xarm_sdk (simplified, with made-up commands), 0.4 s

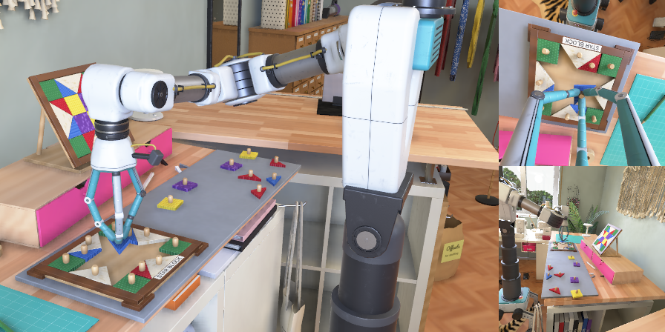R 479 80 77, 0 0 -100, 30 96 0, 7, tips 0 -11 198, 8 5 199, -8 5 198. Base. Camera -99 801 572, 37 -86 -36, -91 -41 4
arm.set_servo_cartesian([478.7, 80.5, 76.6, 179.8, -0.1, 162.8])
arm.set_gripper_position(32)
arm.move_thumb(0.0, -10.6, 198.1)
arm.move_index(7.5, 4.7, 198.6)
arm.move_middle(-8.4, 4.8, 198.5)
base.move(0.0, 0.0, 0.0)

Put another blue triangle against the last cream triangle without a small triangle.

arm.set_servo_cartesian([456.3, 120.8, 58.8, 179.8, 0.0, 149.6])
arm.set_gripper_position(33)
arm.move_thumb(0.0, 2.3, 194.1)
arm.move_index(-12.3, -7.3, 189.6)
arm.move_middle(10.6, -6.2, 189.5)
base.move(-0.2, -0.2, 0.0)
